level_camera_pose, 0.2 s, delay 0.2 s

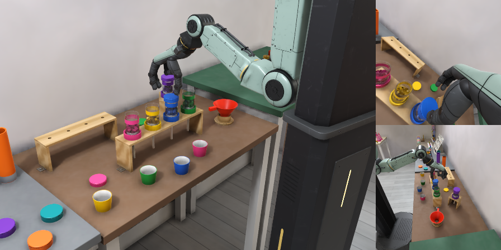R -66 514 1257, 0 100 0, -80 0 60, 69, tips 19 11 148, 31 99 150, 8 99 149, -13 50 73. Camera 733, 1 47 89, 100 -2 0
R483629564500600500420500560069t500500500i500500500m500500500r500500500

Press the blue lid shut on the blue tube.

R477630570500600500420500560085t500493500i500509500m500509501r500499506
